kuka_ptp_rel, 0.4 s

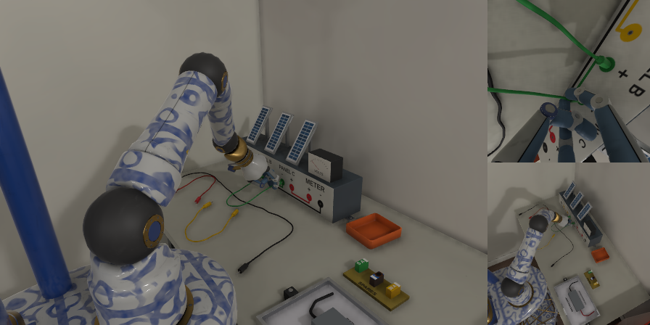R joints -36 56 14 85 -82 37 111, 590 379 45, 63 -1 -77, 77 -2 63, 15, tips 0 28 100, 9 -3 145, -9 -3 145. Torso joints 540. Base. Camera -7 -477 579, 46 80 -40, 85 -52 -7

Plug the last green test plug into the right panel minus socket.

PTP_REL {A1 0.65, A2 0.39, A3 0.19, A4 -1.24, A5 0.79, A6 -0.10, A7 -1.73}
GRIP(21.0)
SET_thumb({thumb_x 0.0, thumb_y -0.3, thumb_z -1.6})
SET_index({index_x 2.1, index_y 2.9, index_z 2.4})
SET_middle({middle_x -3.1, middle_y 2.7, middle_z 1.7})
